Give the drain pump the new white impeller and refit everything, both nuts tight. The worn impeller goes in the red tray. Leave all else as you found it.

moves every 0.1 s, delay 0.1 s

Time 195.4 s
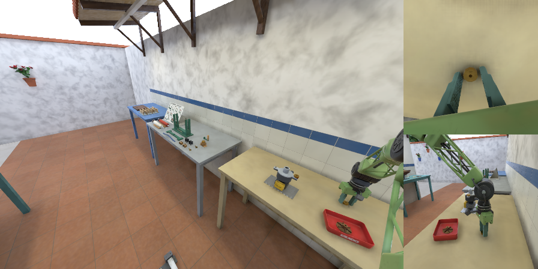C526 R717687388500600500406500535038e656547326

hold
R500500500500500500485
hold
hold
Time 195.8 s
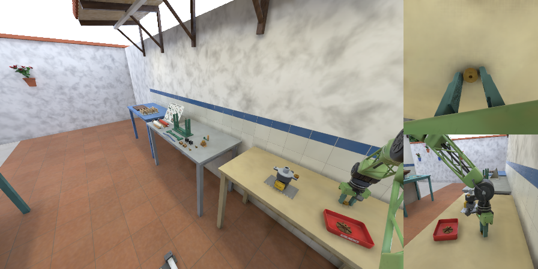C526 R717687388500600500406500535032e656548326

hold
hold
R500500500500501500496
hold
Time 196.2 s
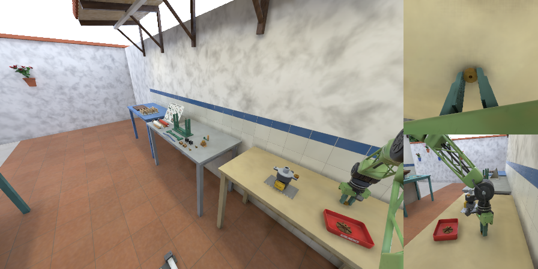C526 R717687388500600500406500535025e656548326

hold
R500495500
R498488501500497500500
R492476504500487500500
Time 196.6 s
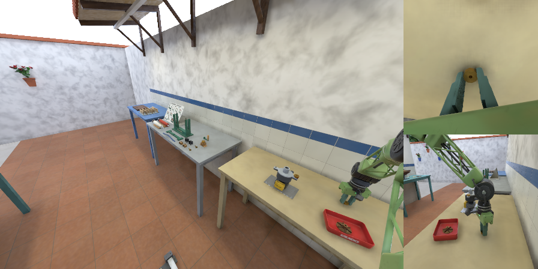C526 R717686388500600500406500535025e656548326

R483466509500475500500
R473463514500467500500
R465465518500463500500
R461469520500461500500
